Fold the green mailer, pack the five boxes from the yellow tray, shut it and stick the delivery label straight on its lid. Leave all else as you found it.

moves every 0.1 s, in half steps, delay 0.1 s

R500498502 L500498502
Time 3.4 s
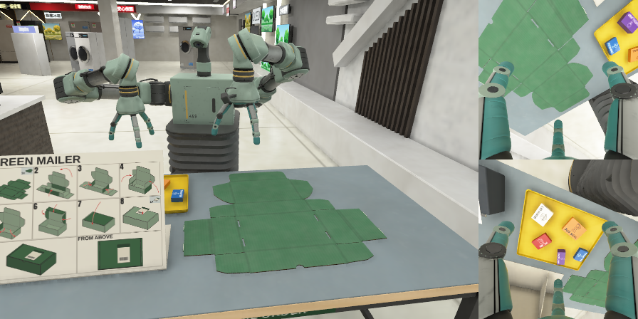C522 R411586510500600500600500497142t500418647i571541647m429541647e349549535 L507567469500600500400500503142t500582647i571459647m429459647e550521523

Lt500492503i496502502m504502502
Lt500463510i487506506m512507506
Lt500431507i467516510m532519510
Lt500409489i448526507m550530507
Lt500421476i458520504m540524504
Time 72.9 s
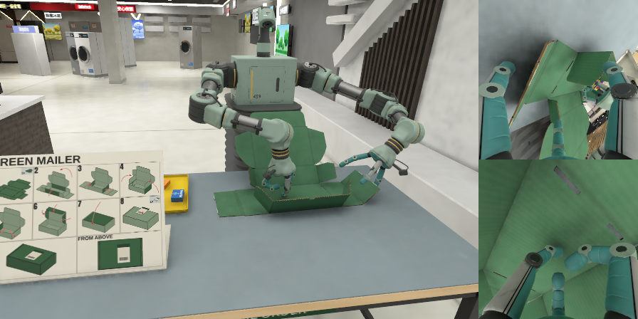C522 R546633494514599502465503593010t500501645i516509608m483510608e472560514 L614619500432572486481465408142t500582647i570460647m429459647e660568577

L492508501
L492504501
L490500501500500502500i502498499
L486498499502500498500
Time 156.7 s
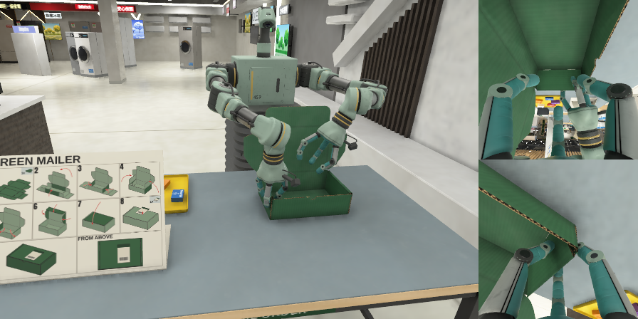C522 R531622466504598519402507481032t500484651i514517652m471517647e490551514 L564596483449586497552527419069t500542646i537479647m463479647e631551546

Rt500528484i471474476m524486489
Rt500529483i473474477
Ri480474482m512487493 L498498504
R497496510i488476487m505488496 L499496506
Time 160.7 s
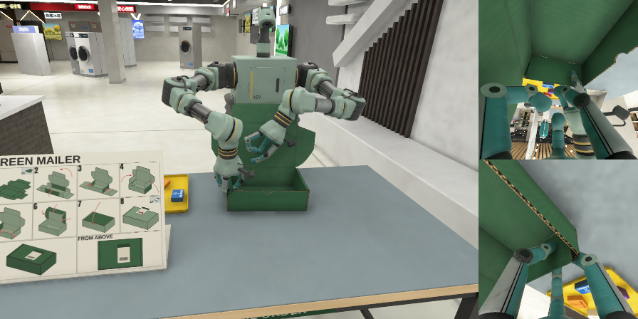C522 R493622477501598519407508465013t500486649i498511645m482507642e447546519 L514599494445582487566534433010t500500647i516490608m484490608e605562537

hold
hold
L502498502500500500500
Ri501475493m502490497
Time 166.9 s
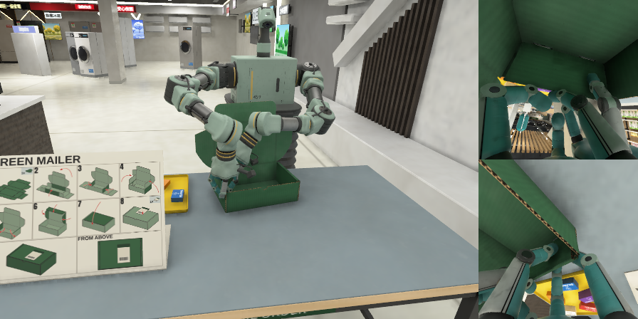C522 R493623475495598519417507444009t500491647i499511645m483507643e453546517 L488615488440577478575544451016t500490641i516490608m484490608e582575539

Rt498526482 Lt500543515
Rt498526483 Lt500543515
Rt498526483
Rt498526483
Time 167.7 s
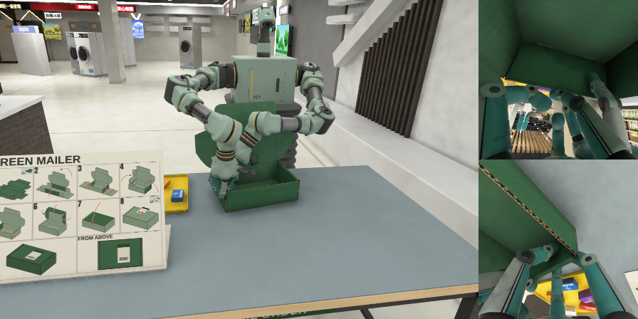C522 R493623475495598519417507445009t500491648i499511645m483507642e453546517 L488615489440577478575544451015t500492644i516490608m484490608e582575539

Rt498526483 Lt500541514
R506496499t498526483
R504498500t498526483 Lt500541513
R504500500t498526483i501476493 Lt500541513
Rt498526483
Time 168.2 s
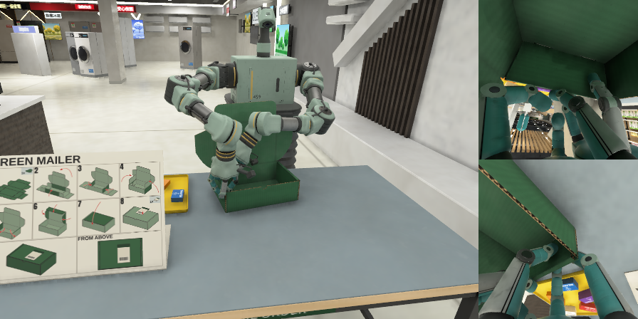C522 R493623475496598518417507445009t500491648i498510645m483507642e453546517 L488615489440577478575544451015t500491643i516490608m484490608e582575539

Rt498526482 Lt500539514
Rt498526482 Lt500538514
Rt498526483
Rt498526483
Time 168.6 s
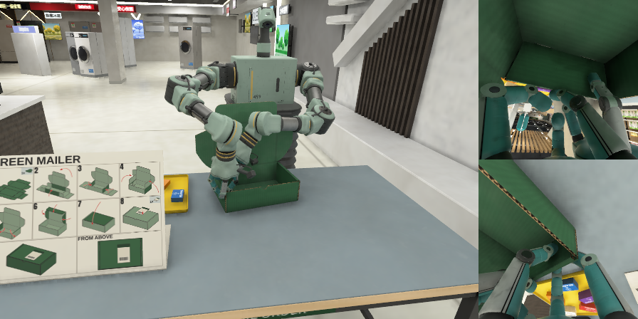C522 R493623475496598519417507445009t500491648i498510644m483507642e453546517 L488615489440577478575544451015t500492643i516490608m484490608e582575539

Rt498526483 Lt500538513
Rt498526483 Lt500537513
Rt498534474i498473490m511488492
Rt498538468i492470484m517485487 L497542508t500536514
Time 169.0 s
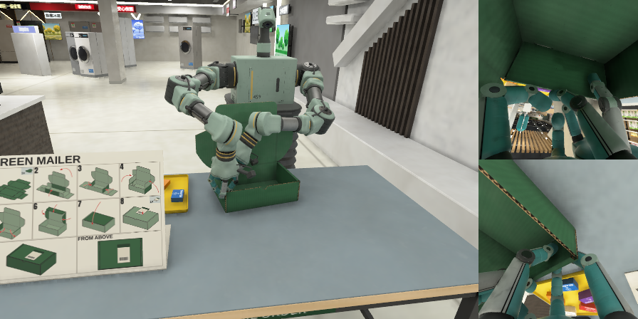C522 R493623475496598519417507445009t500491648i498510644m483507642e453546517 L488615489440577478575544451015t500491642i516490608m484490608e582575539

R504498500t498537469i491469483m518484486 L497532508
Rt498535472i492469484 L497524506t500537514
Rt498535472 L497520506t500537514
Rt498535472i494469485 L498520504t500537514
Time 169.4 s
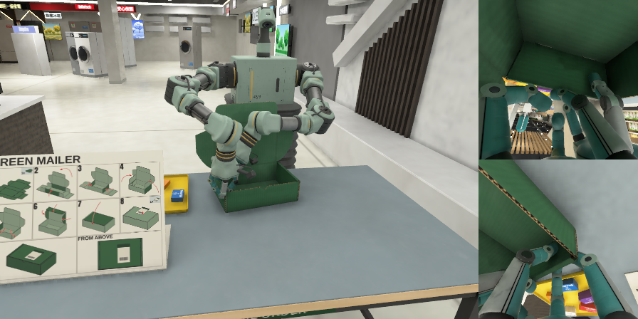C522 R493623475496598519417507444009t500492647i497510644m483507642e453546517 L487614489441578479575544451012t500495644i516490608m484490608e582574538

Rt498535471i494468485 L500522504t500537513
Rt498535472i495468486 L502524502t500536512
Rt498535472i496468486 L504528500
Rt498535472i496467486 L506534499
Rt498535471 L508540499
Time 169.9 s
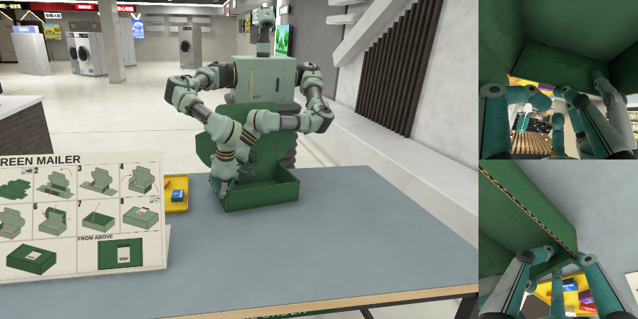C522 R493623475496598519417507444009t500492647i498510644m483507642e453546517 L487614490441578479575544451010t500499646i516490608m484490608e582574538

Rt497535471 L508546501t500533510
Rt497535471 L508550501
Rt497535471 L506552501t500533511
Rt497535471i496468486 L506554503
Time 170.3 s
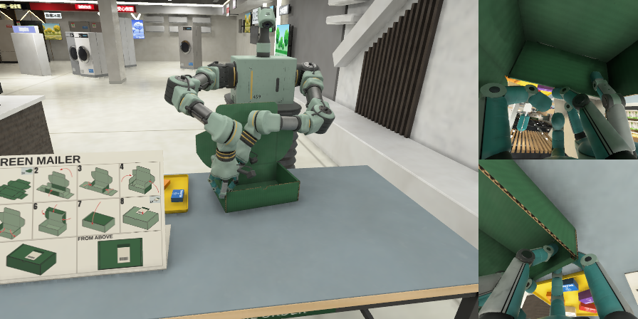C522 R493623475496598519417507444009t500492647i498510644m483507642e453546517 L488614489440577478575544451012t500496644i516490608m484490608e582575539

Rt497535471 L504552504
Rt497535471
Rt497535471i497468487
Rt497536471
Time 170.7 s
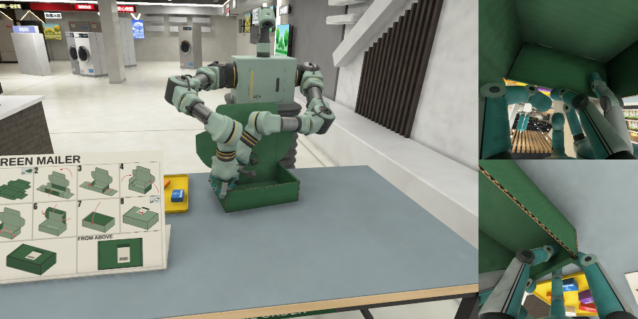C522 R493623475495598519417507444009t500492647i498510644m483507642e453546516 L488615489440577478575544451014t500494643i516490608m484490608e582575539

Rt497536470 Lt500537514
Rt497536470 Lt500538514
Rt497536470m517483486
Rt497536470
Rt497536470 L503542506t500539514
Rt497536470 L501532506
Rt497536470 L500520504t500540514
Rt497536470i497469487 L500508504t500540514
R502496500t497536470 L502500504t500539513
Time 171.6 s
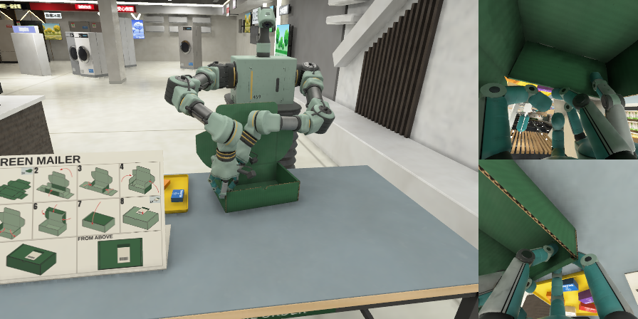C522 R493623475496598519417507444009t500492647i498510644m483507642e453546517 L487614490441578479575544451010t500499645i516490608m484490608e582574538

R500494502t497536471 L506494499t500537512
Rt497536470 L508496497
Rt497536470m516482486 L510502497t500531508
Rt497536470 Lt500525506
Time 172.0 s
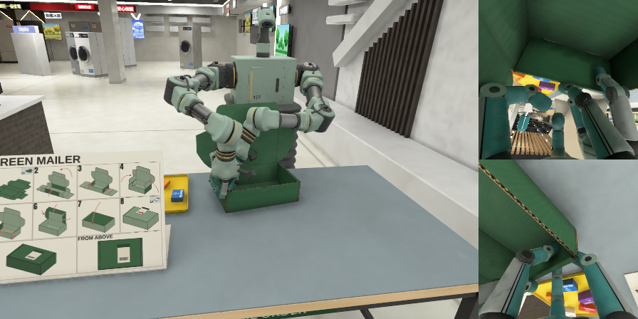C522 R493623475496598519417507444008t500491647i498510644m484507642e453546517 L487611490441578479575544451016t500510652i516490608m484490608e582572538

R498494504t497536470 Lt500521505
Rt497536470 Lt500519504
Rt497536470i497469488 Lt500517504
R498494504500502500500t498527481i496479492m513488491 L512510499t500516504
Rt499509496i498495499m504496498 L512502497t500514504
Rt500499500i501500500m499500500 L512494495t500513503
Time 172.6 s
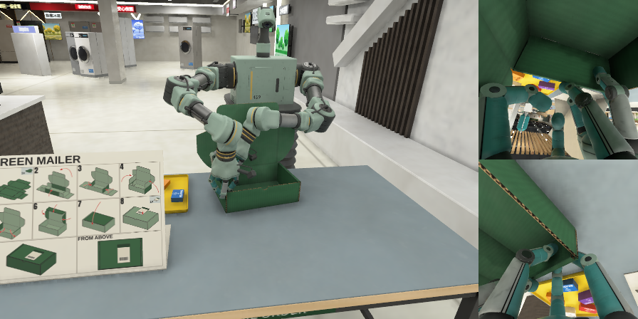C522 R493623474496598518417507445009t500491647i498510644m484507642e452546517 L487611489441578479575544451016t500510652i516490608m484490608e582572538

Rt500498500i502501500m498501500 L511486493t500511503
Rt500498499i503501499m497502500 L510482495
Rt500499499i504502500m497502501 L508484497t500509502
Rt500500498m499501500 L506486499t500499500
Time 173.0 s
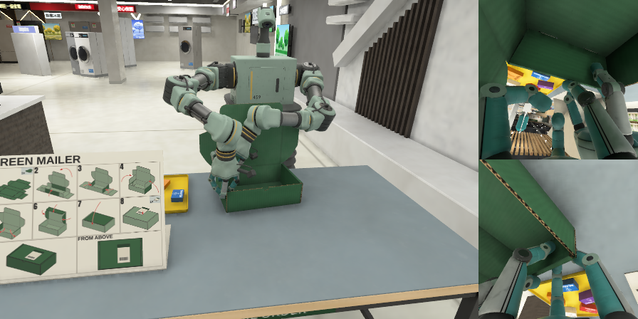C522 R493623475497598519417507445015t500486648i500512644m481508642e452545517 L488610488441578480576544452022t500519654i516490608m484490608e582570537

Rm502499500 Lt500495498
Rm504498499 L502494504t500486495
Rm505497499 Lt500486494
Rm506497499 Lt500487495
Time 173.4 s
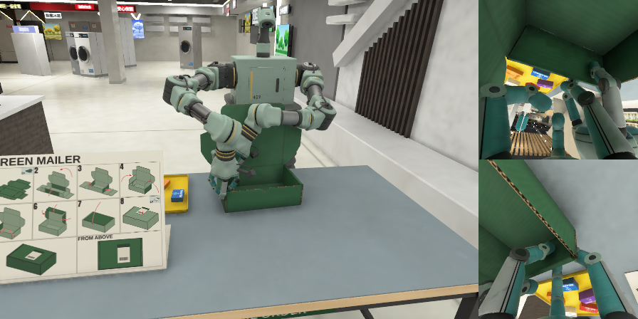C522 R493623475496598519417507445014t500485647i502513644m484507642e452545517 L488609488442579479576544452014t500508650i516490608m484490608e582570537

Rm506496500
Rt500501500m506497500
Rm506496499
Rt500503500i499499500m507496498
Rt500492499i512502501m498501501
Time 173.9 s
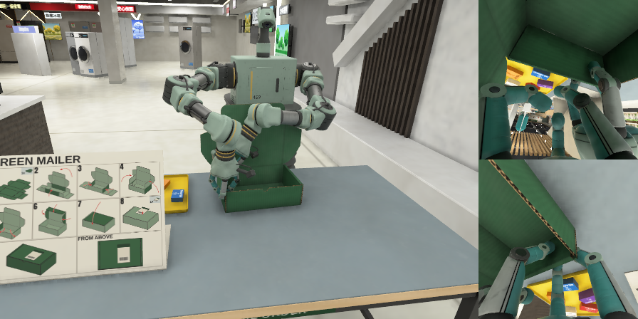C522 R493623475496598519417507445011t500485648i502513644m489505643e452545517 L488609488442579479576544452009t500500647i516490608m484490608e582570537

Rt500491498i515501501m494504502
Rt500491498i514500502m491506503
Rt500497500i508501502
Rt500500501i506498501m496503502
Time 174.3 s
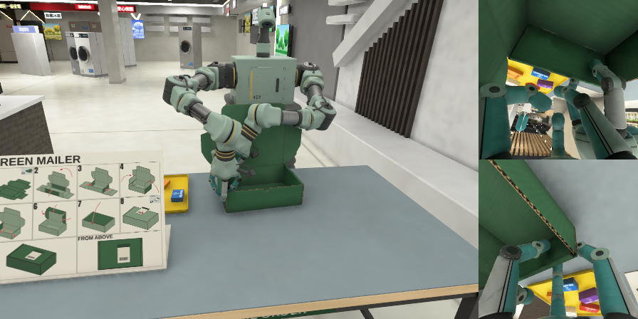C522 R493623475496598519417507445028t500476646i516513646m482509645e452545517 L488609488442579479576544452009t500500647i516490608m484490608e582570537

hold
Rt500501500
Rt500501500i502498500m500501500
Ri501499500
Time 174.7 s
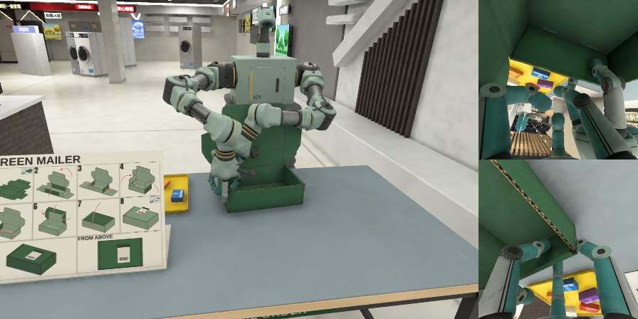C522 R493623475496598519417507445030t500477647i520512646m480511646e452545517 L488609488442579479576544452009t500500647i516490608m484490608e582570537

Ri500499500
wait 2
R503496506496514500500 L532486495
R503496508492528503500 L561478488
R503496510488540505500 L588474491
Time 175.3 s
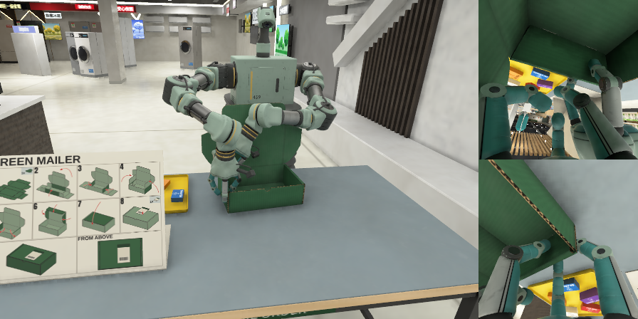C522 R493623475497598517413506450029t500477647i520511646m480511646e451545517 L492607487442579479576544452009t500500647i516490608m484490608e586569537

R505496510488542505500 L595480502
R501504510486538503500 L601482508m499502499
R499514512486532501500 L601482508
R499528512484520498500 L573486511
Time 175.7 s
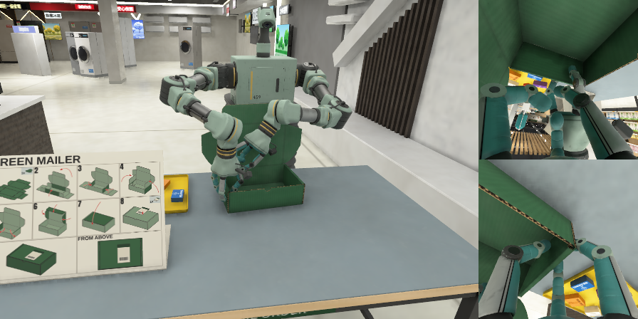C522 R493624476497599511404500471029t500477647i520511646m480511646e447546518 L508605487442579479576543452010t500500647i516490608m484490608e601569538

R499542512488510497500i500501500 L545490509
R499544508
R499536506496500498500
R500520502
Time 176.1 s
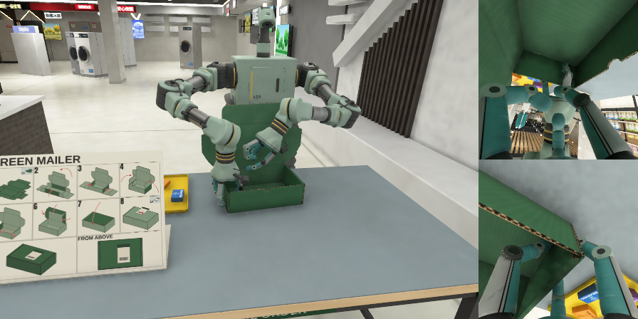C522 R493631477499600506403500476029t500477647i520512646m480511646e444551520 L514604488442579479576544452010t500500647i516490608m483491608e606569539

hold
hold
hold
Rt500505500i496498500m504498500 L502498502
hold
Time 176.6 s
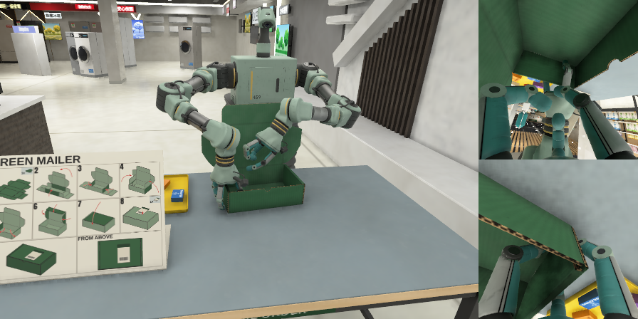C522 R493632477499600505403500475029t500478647i520512646m480511646e444552520 L514604488442579479576544452010t500500647i516490608m483491608e606569539

Rt500505500i496497500m504498500
Rt500505500i496497500m504498500
Rt500501500i496497500m504498500
Rt500499500i496498500m504498500
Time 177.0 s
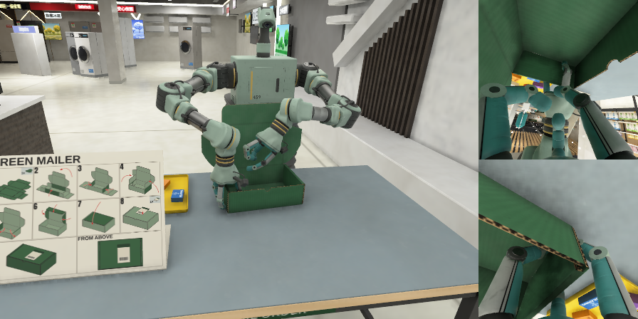C522 R493632477499600505403500475018t500484647i515509647m485509646e444552520 L514604488442579479576544452010t500500647i516490608m483491608e606569539

Ri495497500m504497500
Ri495497500m504497500
Ri495497500m504497500
Ri494496499m499500500 L502496504
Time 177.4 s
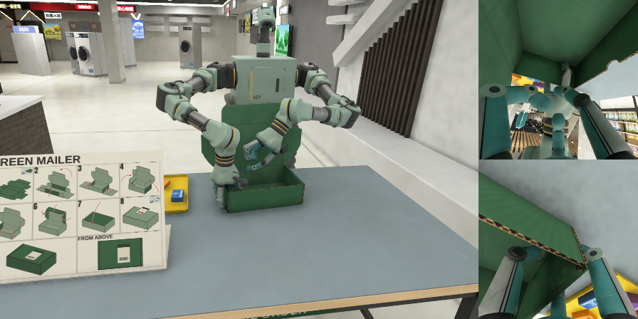C522 R493632477499600505403500475013t500482647i511507648m489507647e444552520 L514604488442579479576544452010t500500647i516490608m483491608e606569539

Ri494496499
Rt500502499i497498498m502498499
Rt500513494i485490489m516490490
Rt500523487i473483477m529483479
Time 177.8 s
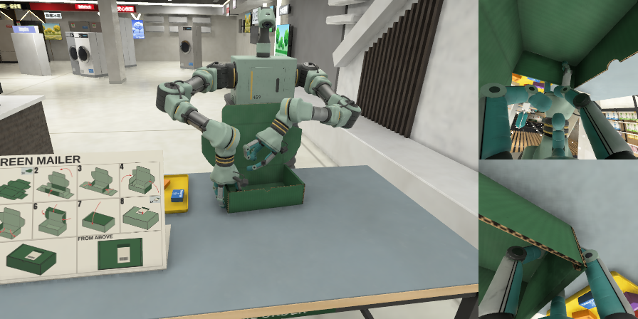C522 R493632477499600505403500475010t500482647i507505647m490506647e444552520 L514604488442579479576544452010t500500647i516490608m483491608e606569539

Rt500529481i468480468m533481469
Rt500528482i469481469
R502496502m531482471
hold
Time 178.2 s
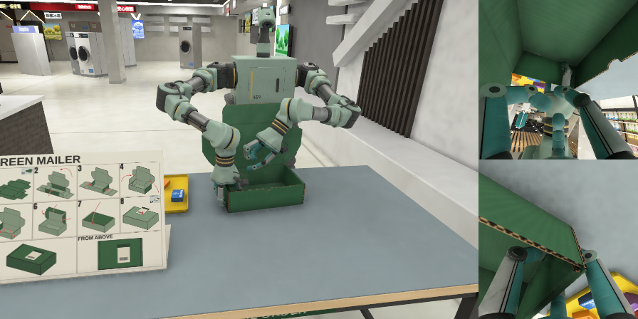C522 R493632477499600505403500475003t500485645i504504645m494504644e444552520 L514604488442579479576544452010t500500647i516490608m483491608e606569539

hold
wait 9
Rt500515493i483489487m517490488 L543486508496504502500
Rt500499500i499500500m501500500 L586474513492506505500
Rt500499500i501501500m499501500 L620466516489508509500
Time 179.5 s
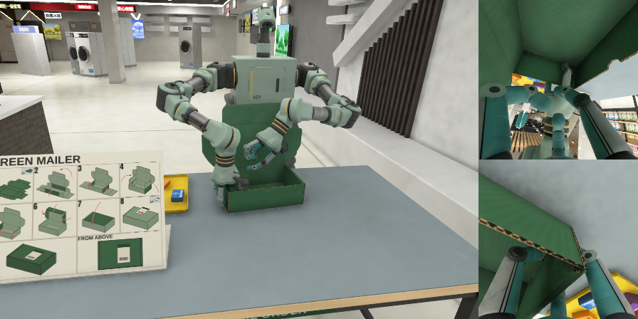C522 R493632477499600505403500475003t500484646i505504645m494504645e444552520 L517603489441578479575544451010t500500647i516490608m483491608e612569541

Rt500498500i502501500m498501500 L629464519487510511500
Rt500497499i503501499m497501499 L627464521487510511500
R500496504t500492500i510505500m490505500 L625462523487510509500
R500482504t500481500i521511500m481510501 L623458526485510510500
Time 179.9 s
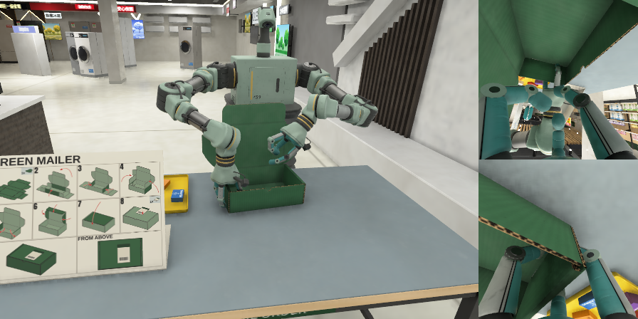C522 R493632477499600505403500475011t500480646i508506645m491506645e444552520 L539597491435573477570544444010t500500647i516490608m483491608e632569550

R500460504t500476501i526514501m475514502 L624458530485510512500
R500414502t500474500i527515501m474515501 L622458532483510512500
R498378502500504500500t500481500i521512500m479512500 L622458534483512512500
R482368502498526500500t500491500i513507500m487507500 L622456534483512512500
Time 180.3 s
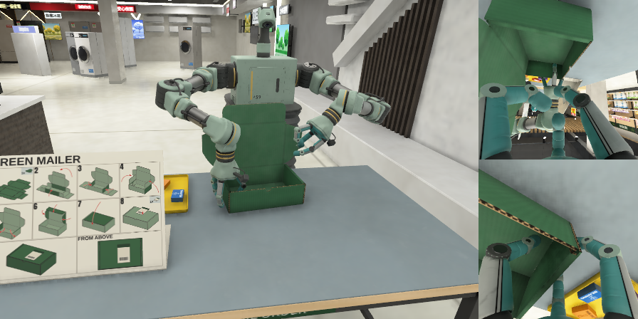C522 R493624477499600505403500475070t500453646i535521647m465521647e443545520 L559590496430566474564543436010t500500647i516490608m483491608e648569563

R464386502498552500500t500498500 L622456534483512514500
R446426499498576500500t500501500i503501500 L620456534481510514500
R436460501500588500500 L618460538481510514500
R418486506500592500500 L617462542479510514500
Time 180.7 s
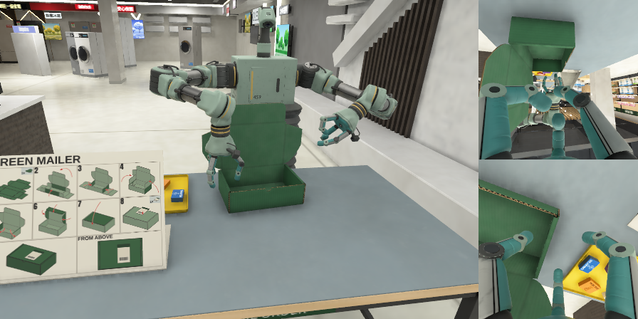C522 R487606477500600504400500506087t500448646i544525646m456525647e435538524 L580583501423558472556540427010t500500647i516490608m483491608e660568578

R403496516498592500500 L616464549477510514500
R381502534498584502500 L614466555475510515500
R362506550498576502500 L613468561473510515500
R351510559498570502500 L611470563471510515500
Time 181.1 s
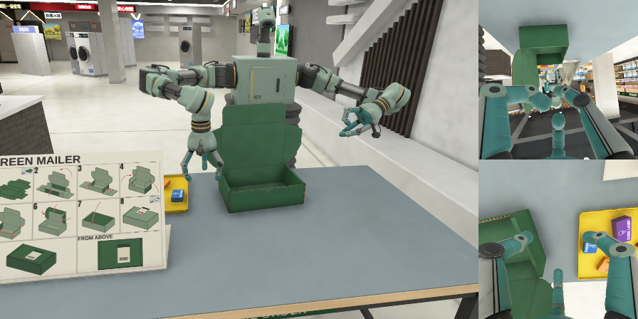C522 R470606480502600502417500556087t500448646i544526646m456525647e421539534 L600577509417547470549534420010t500500647i516490608m483491608e669567595

R347510562498568500500 L611470563471510515500
R347512562500566500500 L611470563471510515500
R347512562500566502500 L611472561473510515500
R347512562500566502500 L600474554475510515500
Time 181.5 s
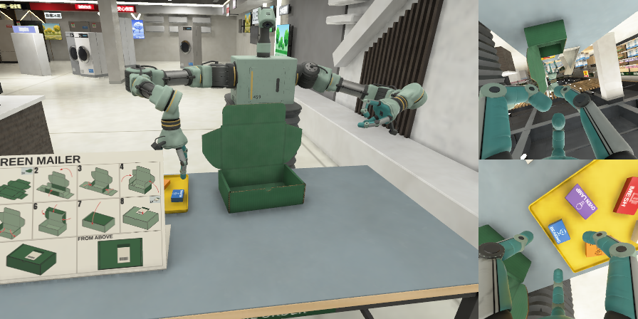C522 R444608490502600501446501584087t500448646i544526646m456525647e404542552 L619571520412534468541524412010t500500647i516490608m483491608e673564610

R347514562500568502500 L583478546479508512500
R347520562500570502500 L551484531485506510500
R347524562500572502500 L524492518
R349526562500574502500
